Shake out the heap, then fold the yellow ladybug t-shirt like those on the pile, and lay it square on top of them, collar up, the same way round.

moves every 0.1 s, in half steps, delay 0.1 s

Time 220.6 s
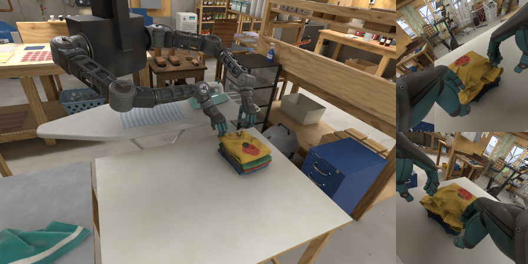C535 R534655480510599512566502425041t515519624i521575626m504575625r487575622e430600451 L565655498484599497470498595040t515481624i521426625m504425625r488425621e525583598

R500468485507500506500e502466484 L510468493510502502500
R501470482508498508500e503468488 L512468488510502502500
R503470481508498508500 L514470487510502502500
R505474481507498506500 L514474487508502503500
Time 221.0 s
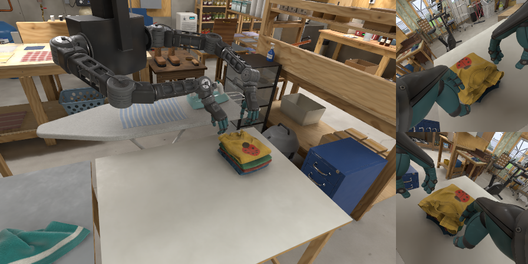C535 R533649477507598516567508426041t515519624i521575626m504575625r487575622e431595448 L567649497483598503471492595040t515481624i521426625m504425625r488425621e525581594

R504478483506500504500 L512478488508500503500
R503482486503500503500 L510484489505500502500
R502488490503500503500 L507488491
R502494495
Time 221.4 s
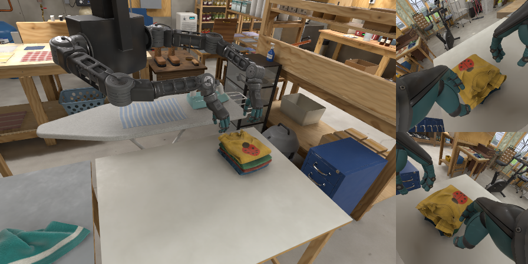C535 R534644474503598521567513427041t515519624i521575626m504575625r487575622e431592447 L570644494481598508472486595040t515481624i521426625m504425625r488425621e526579588

L502498499
hold
hold
R504502500 L498502494
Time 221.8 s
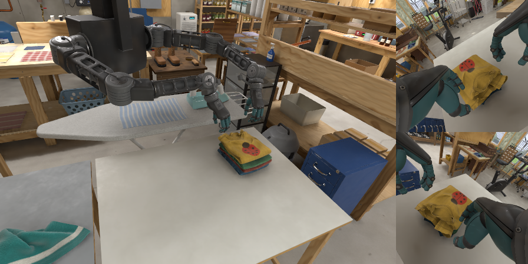C535 R534643473503598522567514427041t515519624i521575626m504575625r487575622e431592447 L570643494481598508472486595040t515481624i521426625m504425625r488425621e526579587

R508504499e506488504 L493504490
R514506498497498499500e509482507 L491506484500502500500
R518508497e509486511 L490508482
R521510498499498498500e512496517 L487512480498502501500
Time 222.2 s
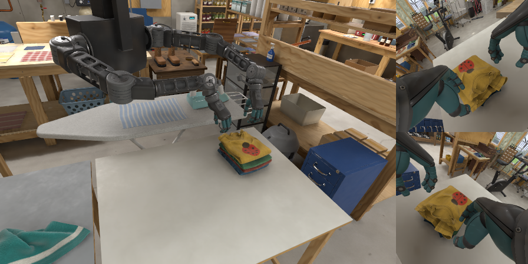C535 R536644473503598521568513427041t515519624i521575626m504575625r487575622e433590449 L569644491481598509473486595040t515481624i521426625m504425625r488425621e526579585

R521514498499498498500e510500518 L487516480
R519516498498498496500 L487518480498502501500
R516518497498498496500 L490518482497502499500
R514518498498498496500 L492518486496502500500
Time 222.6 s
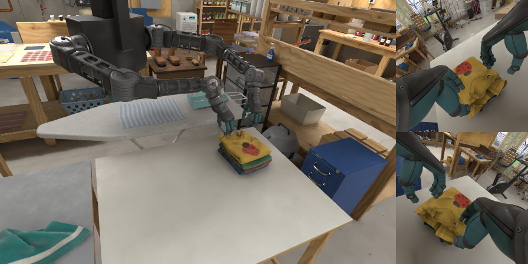C535 R541647473504598520569512428041t515519624i521575626m504575625r487575622e434590452 L567647487480598508474487596040t515481624i521426625m504425625r488425621e526581583

R511520500 L494520492
R504522500499498498500 L496522495498502501500
R502526499 L499524498
R500528500 L500530500
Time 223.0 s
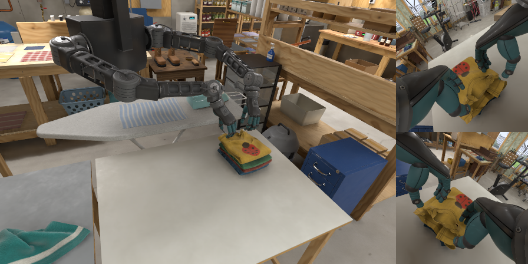C535 R542652473505598519570510429041t515519624i521575626m504575625r487575622e435593454 L565652486480598506475489596040t515481624i521426625m504425625r488425621e526584582

R499532503 L501532502
R499528503 L499528503
R498524501 L499524503
R496516506497500499500 L496516506
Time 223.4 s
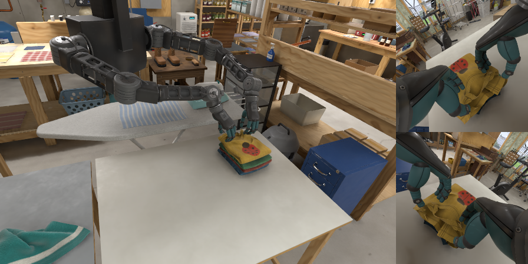C535 R542657473505598519570510429041t515519624i521575626m504575625r487575622e435596456 L565658486480598506475489596040t515481624i521426625m504425625r488425621e525587581

R494510511 L494508511497500499500e500498520
R489504520497500497500 L490504522495500498500e505492531
R485502526497502497500 L486502528
R482504529496502495500 L484504529496498500500
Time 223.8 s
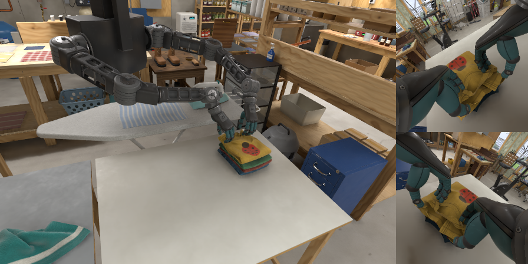C535 R541659475507598517570508429041t515519624i521575626m504575625r487575622e434597455 L564660489481598504475492596040t515481624i521426625m504425625r488425621e525586587

R485506526496500495500 L485504526493498499500
R487508521496500495500 L488508523493500499500
R491508519497502497500 L490506517495500498500
R493506514497502497500 L493506514496498500500
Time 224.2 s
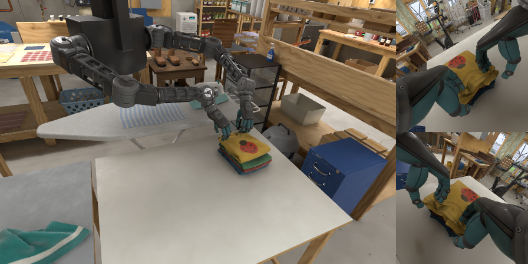C535 R538661480510598514569503428041t515519624i521575626m504575625r487575622e433598454 L561661494482598500474496597040t515481624i521426625m504425625r488425621e525586594

R494506511 L496506511
L498504505498500501500
hold
hold
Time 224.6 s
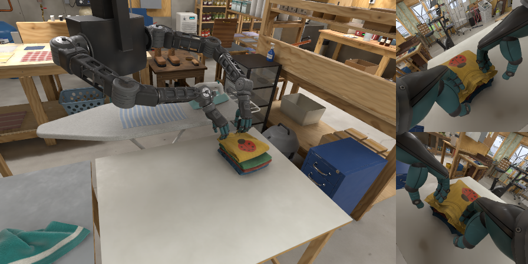C535 R537662482511599513569502428041t515519624i521575626m504575625r487575622e433599454 L560662495482598498474498596040t515481624i521426625m504425625r488425621e525587596

hold
R500494500 L500494500
R499488498m501499500 L502488499
R500480496 L504480498502500499500
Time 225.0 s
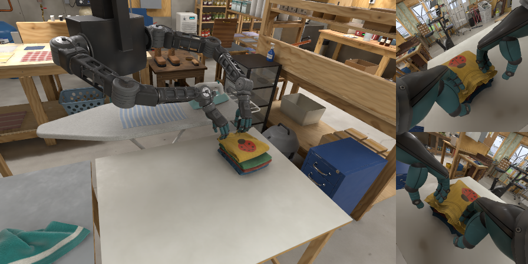C535 R537660482511599513569502428041t515519624i521575626m504575625r487575622e433598454 L560660495482598498474498596040t515481624i521426625m504425625r488425621e525586597

R499476494503500501500 L506476498
R499470494503500503500 L507470497502500499500
R499468492503500503500m499500500 L509468496504500500500
R499466487503500503500 L511466495504500500500
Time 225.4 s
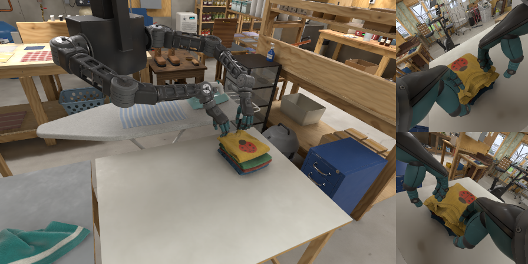C535 R537655481510598515569504428041t515519624i521575626m505574625r487575622e432596452 L562655495483598499474496596040t515481624i521426625m504425625r488425621e525584596

R500468485504500505500 L513466494505500502500
R497468484505500507500 L515466495507498501500
R497468484504502505500 L519468494507498501500
R496468480502502506500 L522470495506498499500
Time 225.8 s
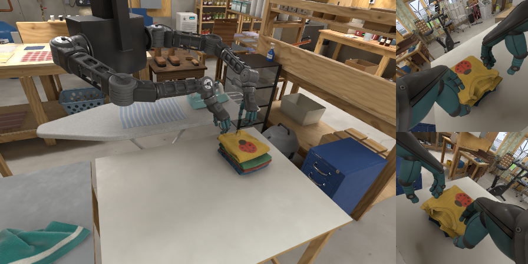C535 R536648478507598518568509428041t515519624i521575626m504574625r487575622e432593449 L565648494482598504473491596040t515481624i521426625m504425625r488425621e526581593

R496470480502500506500 L521470493504500500500e502482480
R496474480504500505500 L520472496504500500500
R497478482503502503500 L520478496505500502500
R496484486502502504500 L515484495504500500500
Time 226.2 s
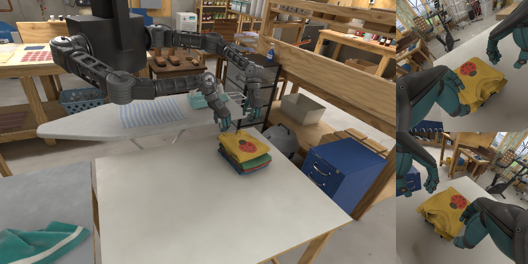C535 R535642474504598520568512427041t515519624i521575626m504574625r487575622e431591447 L569642493481598507473488595040t515481624i521426625m504425625r488425621e526578588

R498488490 L512488497
L506494499502500499500
hold
hold
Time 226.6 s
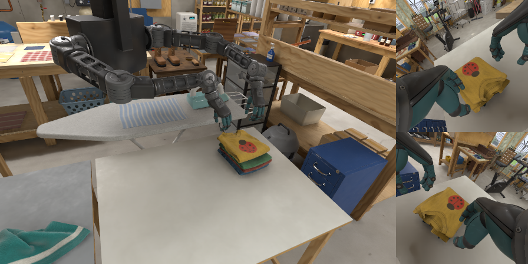C535 R535641472503598520567513427041t515519624i521575626m504574625r487575622e431590447 L571641493481598509473486595040t515481624i521426625m504425625r488425621e526578586

Li500499500
R500500500 Lt515493501i501489500m500495501r500499500
Lt540474493i502468496m500479503r499487502
Lt551453478i504446483m500446494r497463498
Lt537439461i504449477m500433479r496445486
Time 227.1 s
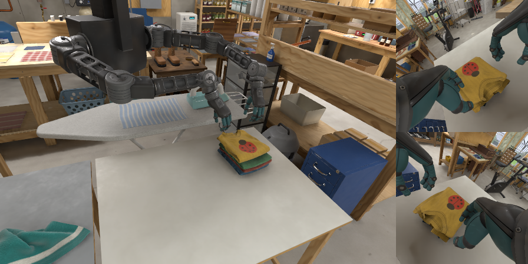C535 R535641472503598520567513427041t515519624i521575626m504574625r487575622e431590447 L571641493482598509473486595044t543467623i522404624m504411628r487417623e526578587

Lt502438455i503465477m501449476r496448476
Lt488459469i502485487m501475482r498468479
Lt488482486i501495495m500496496r499491493
Lt494496499i501503503m500510508r500502502
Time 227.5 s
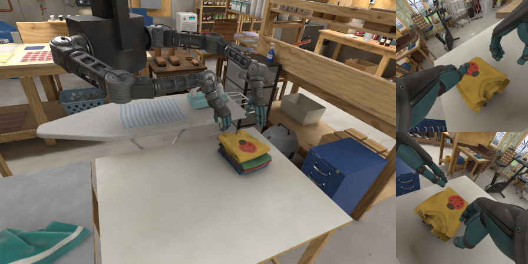C535 R535641472503598520567513427041t515519624i521575626m504574625r487575622e431590447 L571641493482598509473486595030t561399575i526359599m504349605r483358601e526578587

Lt495507510i502510509m500552522r501525516
Lt489515516i502522517m501597498r505577512
Lt481520516i502525517m501594456r507598473
Lt480516509i501519512m500555442r506571440
